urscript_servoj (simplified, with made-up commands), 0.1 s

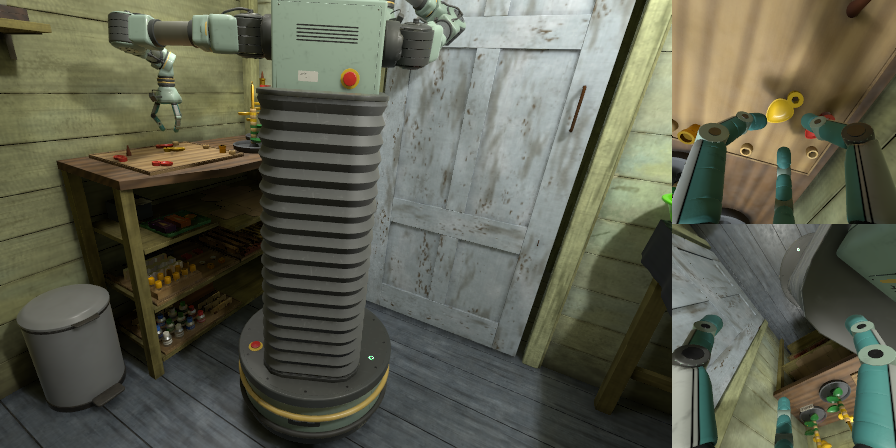R joints 103 27 -49 140 -98 138 161, 239 -137 1171, 0 0 -100, 0 100 0, 142, tips 0 -82 147, 71 41 147, -71 41 147. L joints 94 90 -107 86 -116 92 84, 338 636 901, 0 0 -100, -43 90 0, 46, tips 0 31 147, 27 -15 146, -27 -16 147. Torso joints 384. Base. Camera -997 -95 1117, 92 5 -39, 8 -100 6
right: servoj([1.7948, 0.4785, -0.8579, 2.4396, -1.7066, 2.4154, 2.8180])
right: rq_move(0)
right: set_thumb([0.000, -0.082, 0.147])
right: set_index([0.071, 0.041, 0.147])
right: set_middle([-0.071, 0.041, 0.147])
left: servoj([1.6375, 1.5773, -1.8614, 1.4981, -2.0320, 1.6034, 1.4577])
left: rq_move(173)
left: set_thumb([0.000, 0.031, 0.147])
left: set_index([0.027, -0.015, 0.146])
left: set_middle([-0.027, -0.016, 0.147])
set_torso([0.384])
set_base([0.000, 0.000, 0.0000])

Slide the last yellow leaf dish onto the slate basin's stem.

right: servoj([1.7947, 0.4794, -0.8585, 2.4394, -1.7071, 2.4156, 2.8168])
left: servoj([1.5781, 1.5785, -1.8991, 1.4231, -1.9509, 1.4807, 1.5455])
left: set_index([0.027, -0.015, 0.147])
left: set_middle([-0.027, -0.015, 0.147])
set_base([0.000, 0.000, -0.0004])
